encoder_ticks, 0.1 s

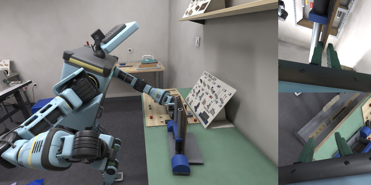R joints 142 134 -108 126 110 -92 18, 216 -464 935, 20 54 -82, 28 77 57, 47. L joints 83 -7 -69 37 -15 60 68, 557 -194 953, -11 -96 24, 99 -12 -1, 12. Torso joints 417. Base. Camera 344 -897 1403, -1 91 -40, 100 -2 -7
3666,3568,821,3478,3301,999,2251,47,2995,1972,1265,2468,1881,2736,2821,12,417,0,0,2048

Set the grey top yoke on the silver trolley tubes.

3666,3568,822,3479,3301,999,2252,47,2992,1986,1265,2487,1881,2731,2825,23,417,0,0,2048
